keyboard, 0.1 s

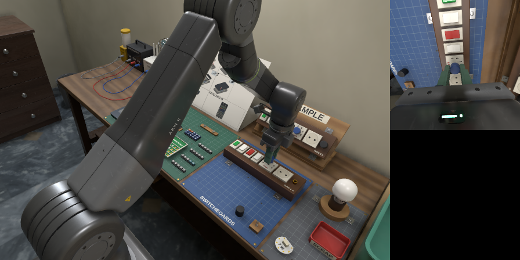R 272 598 615, 0 100 0, 71 0 70, 23. Base. Camera 679, 3 63 78, 100 -4 0

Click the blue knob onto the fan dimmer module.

> f2 x12
